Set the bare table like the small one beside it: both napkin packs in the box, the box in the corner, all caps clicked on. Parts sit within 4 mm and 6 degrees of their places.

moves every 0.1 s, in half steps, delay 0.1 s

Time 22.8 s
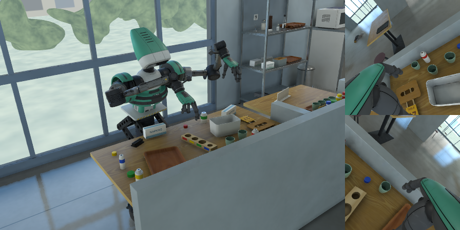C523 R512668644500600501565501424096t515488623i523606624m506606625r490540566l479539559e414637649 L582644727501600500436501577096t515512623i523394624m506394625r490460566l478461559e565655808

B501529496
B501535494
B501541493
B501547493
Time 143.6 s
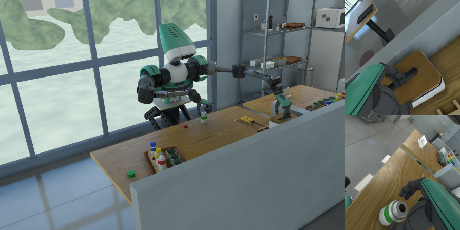C523 R542714751507600505584492554058t516511625i523583626m507584625r490540566l479539559e450650688 L658703703495599510448489585036t515478624i524427625m507427625r489457556l478458551e609651795

L500502500
hold
Rt499503499i500498499m500497500 Lt501490498i499506499m500505499
Rt499505499i500496499m500495500 Lt500497500i500502500m500502500
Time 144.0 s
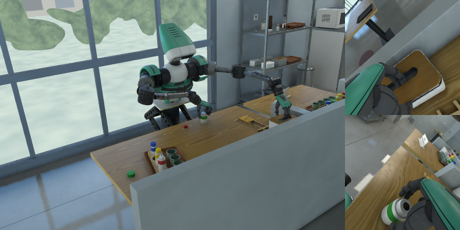C523 R542716751507600505584492554058t516511625i523583626m507584625r490540566l479539559e450652688 L658704703495599510448489585036t515478624i524427625m507427625r489458556l478458551e609652794

Rt499506500i500495500 Lt500501500i500499500m500499500
Rt500505500i500495500m500495500 Lt500501500i500499500m500499500
Rt500504500i500496500m500495500 Lt500501500i500498500m500498500
Rt500498500i500495500m500495500 Lt500502500i500497500m500497500
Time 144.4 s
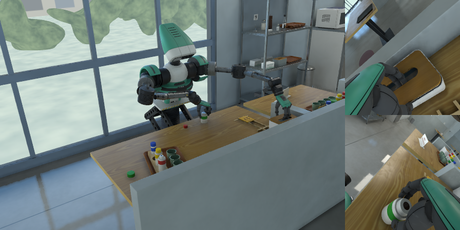C523 R542716751507600505584492554046t515517624i523577625m507577625r490540566l479539559e450652688 L658704703495599510448489585040t515480624i524426625m507425625r489458556l478458551e609652794

Ri500496500m500495500 Lt500503500r500500501
Rt500501500i500501500m499500500 Lt500503500r501503503l500500503
R500500500t501508499i500499500m499498499r500500499l500500499 Li500499500r500502506l500501503
Rt501513498i500497499m500496498r500500497l500500497 Lr500501504l501502506
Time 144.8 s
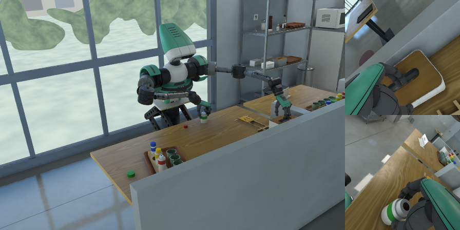C523 R542716751507600505584492554044t515515624i523574625m506574625r490540566l479539559e450652688 L658704703495599510448489585045t515483624i524423625m507423625r490459558l478459553e609652794

R500496500t501515498i500494499m500494498l501500497 L500494500t500501500r500500506l500501503
R500472500r500500497 L498474501r500499504l500500503
R498448497500502500500t500514498i499493499m500493499r500500497l501501498e489468499 L494452502l500500502
R488444479500510500500l500500498e470464501 L479446509499500498500r500500502
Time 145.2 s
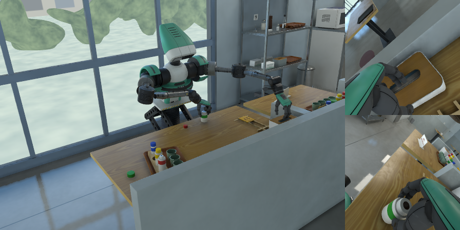C523 R542712750507600505584492554040t515519624i524574625m506574625r490540563l479539556e450651688 L658700703495599510448489585046t515484624i524423625m507423625r490459564l478460557e609651794

R479452460500520500500m500492498r500500497l500500498 L461458515496500498500
R472470441500530500500r500500497l500500498 L440490524495500497500l501500501e522490567
R466486430502536499500 L422518530495500497500
R465494426500536500500r500501497l500501498 L413536535495500497500l500501501
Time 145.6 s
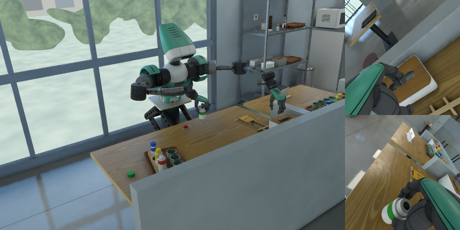C523 R537704740508600504592491538040t515519624i524574625m506574625r490540559l479540554e440645688 L648695707498600507448493585046t515484624i524423625m507423625r490460566l479460559e612647804

R465492426500536500500 L412538533493500498500l500501501
R465492426500536500500 L413542535493500498500
R464494424498538501500r499501499l500501499e436496525 L415542534493500498500
R464494424498538501500 L418548531495500497500
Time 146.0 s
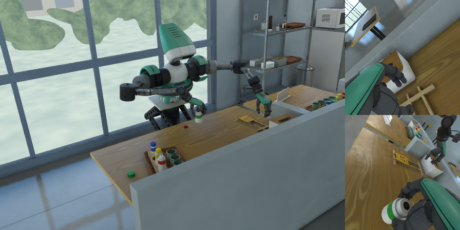C523 R529702723509600502599491511040t515519624i524574625m506573625r490541557l479541552e422646693 L629703714501600501447500585046t515484624i524423625m507423625r490460566l478461560e614650819

R467492425500536500500 L428552528496500498500
R467494425500536500500r500502499 L454554519497500500500
R465494426500536500500 L479546506
R466492427500538500500 L494528502
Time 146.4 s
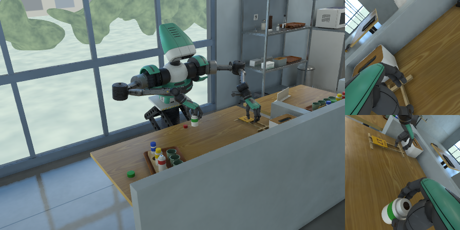C523 R521701707509600499598491483040t515519624i524574625m506573625r490543556l478542551e410647698 L616714719502600498447503585046t515484624i524423625m507423625r490460566l478461560e614653825

R465492429500538503500
R464494431500536503500
R464494431498536501500 L500500500
R464494434500538500500 L500500500
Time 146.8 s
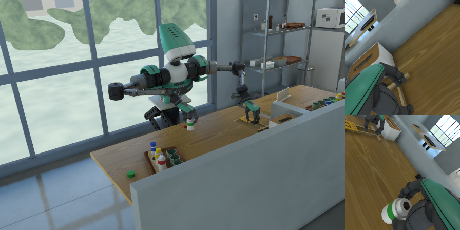C523 R513700691507600497590492456040t515519624i524574625m506573625r490543556l478542551e403648703 L616717719502600498447503585046t515484624i524423625m507423625r490460566l478461560e614655825

R464492437500538500500
R464492437498536501500
R464492437498536501500
R463494440500536500500
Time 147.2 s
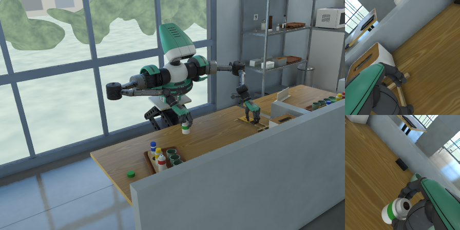C523 R505699676506600495574492433040t515519624i524574625m506573625r490543556l478542551e399648706 L616717719502600498447503585046t515484624i524423625m507423625r490460566l478461560e614655825

R463494443500538500500
R464492444498538501500
R463492446498536501500
R464492447500536500500e505494496
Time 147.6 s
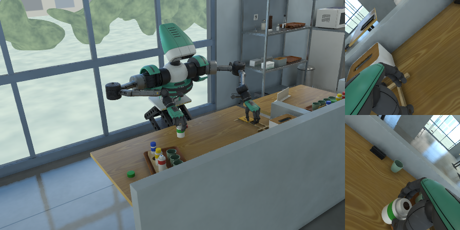C523 R497698664504600493552492415040t515519624i524574625m506573625r490543556l478542551e398648707 L616717719502600498447503585046t515484624i524423625m507423625r490460566l478461560e614655825

R462494448500536500500e505490496
R463492450498538501500
R463492453498538501500
R462494454500536500500
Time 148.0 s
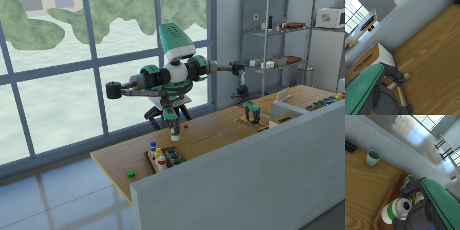C523 R489696652502600492526492404040t515519624i524574625m506573625r490543556l478542551e399647707 L616717719502600498447503585046t515484624i524423625m507423625r490460566l478461560e614654825

R462494454501536502500
R461492457500536503500
R462492458498536501500
R461494457500538500500
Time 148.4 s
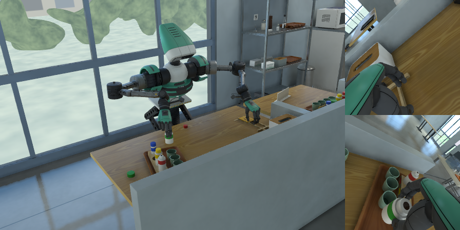C523 R480695642499600492499492400040t515519624i524574625m506573625r490543556l478542551e401647705 L616717719502600498447503585046t515484624i524423625m507423625r490460566l478461560e614654825

R461494457500538500500
R463492456498536501500
R463492456498536501500t502514497
R462494458500538500500
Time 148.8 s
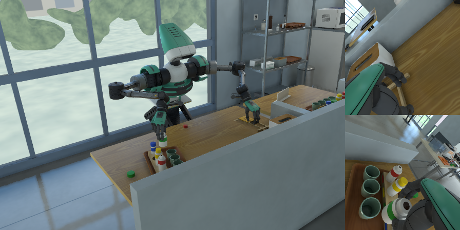C523 R472694632497600493471492405040t515519624i524574625m506573625r490543556l478542551e404646702 L616717719502600498447503585046t515484624i524423625m507423625r490460566l478461560e614654825

R462498458501536502500e525490483
R468518462500532503500
R473538468498526501500
R482552481498516501500
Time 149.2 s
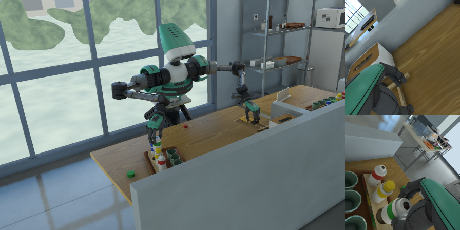C523 R464697624495600494448492415040t516519624i524574625m506573625r490543556l478542551e410645699 L616717719502600498447503585046t515484624i524423625m507423625r490460566l478461560e614655825

R492550493
R497530500500502500500
R498508501t500514497
R501498502
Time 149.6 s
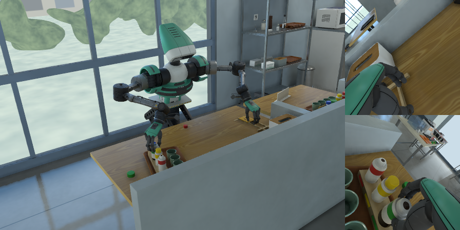C523 R462705622494600494443492418040t516519624i524574625m506573625r490543556l478542551e412648698 L616717719502600498447503585046t515484624i524423625m507423625r490460566l478461560e614655825

hold
R501500502
R502506503500502500500
R503514508500504500500
R502518506
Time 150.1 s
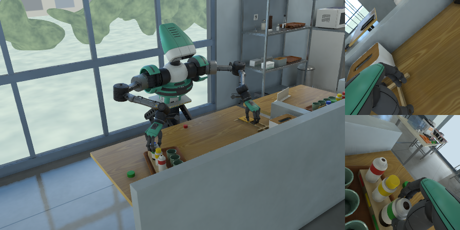C523 R463706622494600494443492418040t516519624i524574625m506573625r490543556l478542551e412648697 L616717719502600498447503585046t515484624i524423625m507423625r490460566l478461560e614655825

R501520502
R500526500
R500532500t499511499i499495500m500495499
R498522501t500504500i500498500m500498500
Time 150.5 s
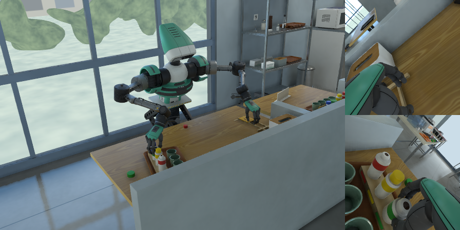C523 R463711623494600494442492419040t516519624i524574625m506573625r490543556l478542551e413649697 L616717719502600498447503585046t515484624i524423625m507423625r490460566l478461560e614655825

Rt500499500i500501500m500501500
Rt501499500m500501500
Rt500498500i500502500m500502500
Rt500498500i500502500m500502500
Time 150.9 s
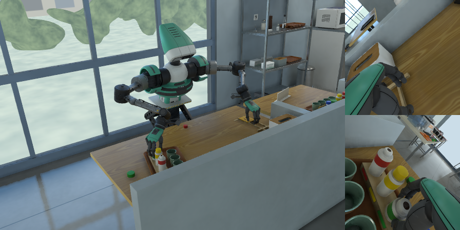C523 R463714623494600494442492419043t515517624i524575625m506575625r490543556l478542551e413650697 L616717719502600498447503585046t515484624i524423625m507423625r490460566l478461560e614655825

Rt500495500i500505500m500505500r500499501l500499501
Rt500497500m500505500r500499502l500498504
Rr500498506l500499503
Ri500502500r500499504l501499505
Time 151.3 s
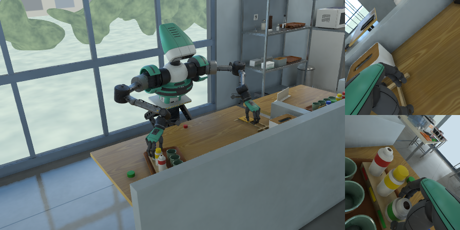C523 R463714623494600494442492419052t515513624i524579625m506579625r490542557l478541552e413650697 L616717719502600498447503585046t515484624i524423625m507423625r490460566l478461560e614655825

R500494500i500501500r500497504 L500502500
R501472502r500499505l501499504 L501520502
R501444502e495480504 L504540502498500501500e500506497
R502416506500496500500l500500502e488476507 L505540503
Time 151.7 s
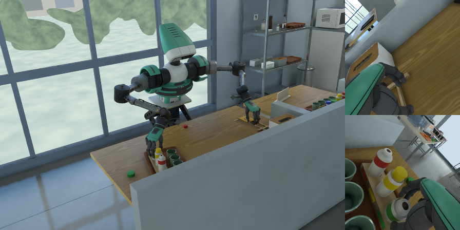C523 R463712623494600494442492419053t515513624i524581625m506581625r490539563l479539558e413650697 L616718719502600498447503585046t515484624i524423625m507423625r490460566l478461560e614655825

R504404512500492500500t500503500i500497500m500497500e483478511 L505528503
R510420525500482500500t500505500i500495500m500495500r500500501e477484516 L508516507
R514446537500472500500t500505500i500495500m500495500 L512504509
R517474545503466500500i500499500m500499500 L516500510
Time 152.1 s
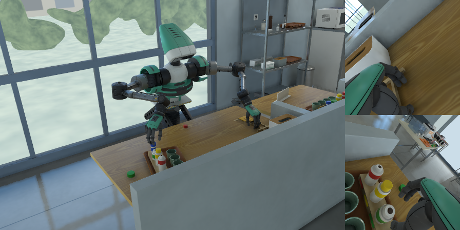C523 R464694626495600494448492415049t515515624i524578625m506578625r490540566l478539560e409645699 L617725720501600497447503585046t515484624i524423625m507423625r490460566l478461560e614656825

R519490546503462500500t500508499i500497500m500497499r500501498l501500498 L513500510
R520496548502462499500t499500500i500499500m500499500r500501500l501500500 L509500505
R520498548502462499500t500505500i500496500m500496500r500500499l500500499
R520498548502462499500t500497500i500501500m500500501r500500501l500500501
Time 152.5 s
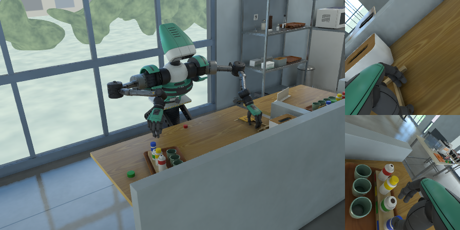C523 R468690636496600493473493404039t515521624i524575625m506575625r490541565l479539559e401646705 L620725721501600497447503585046t515484624i524423625m507423625r490460566l478461560e614656826

R520498548502462499500t500498500i500501500m500501500
R520498548503464500500r500500501
R520498548503464500500
R520498548502462499500
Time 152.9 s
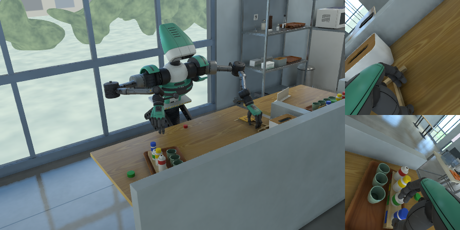C523 R473690646498600494501494400042t515519624i524575625m506575625r490540566l479539559e395647711 L620725721501600497447503585046t515484624i524423625m507423625r490460566l478461560e614656826

R519498546502462499500
R519498546502462499500
R520498548502462499500
R520498548501462502500
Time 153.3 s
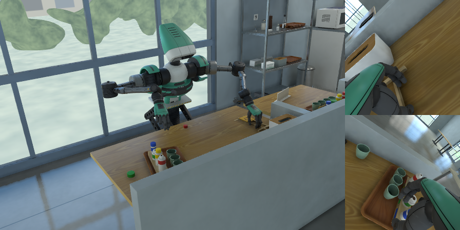C523 R477689657500600495529495405042t515519624i524575625m506575625r490540566l479539560e390649716 L620725721501600497447503585047t515484624i524423625m507423625r490460566l478461560e614656826

R519498546501464502500
R519498546502464499500
R520498548502462499500
R520498548503462500500
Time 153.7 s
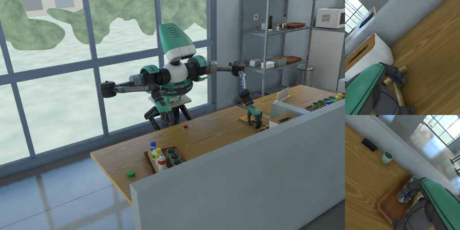C523 R481689667501600495555495416042t515519624i524575625m506575625r490540566l479539560e387649721 L620725721501600497447503585047t515484624i524423625m507423625r490460566l478461560e614656826

R519498546503462500500 Lt499501501
R519498546500462500500
R520498548500462500500
R520498548501464502500e500506500
